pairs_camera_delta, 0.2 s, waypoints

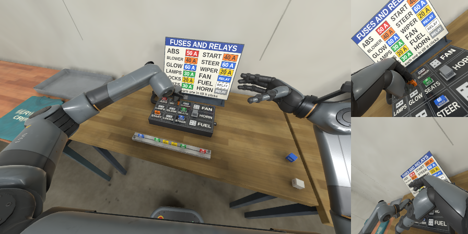R 227 -90 396, -98 -5 18, 16 -72 68, 96, tips 17 -13 122, 29 106 123, 6 107 125, -18 107 121. L 6 -81 676, 4 58 81, -29 79 -54, 2, tips 16 -37 123, 24 -56 125, 6 -56 124, -13 -42 57. Base. Camera 582, 0 -65 -76

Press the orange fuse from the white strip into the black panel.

R: position x=+0 y=+0 z=+0 rotation rx=+0.0 ry=+0.0 rz=+0.0 | L: position x=+32 y=-29 z=+25 rotation rx=+1.3 ry=+0.7 rz=-0.2 grip=-2 thumb thumb_x=+7 thumb_y=-38 thumb_z=-21 index index_x=-2 index_y=+22 index_z=-11 middle middle_x=+0 middle_y=+18 middle_z=-11 ring ring_x=+0 ring_y=+1 ring_z=+1 | base forward=+0 left=+0 turn_left=+0.0
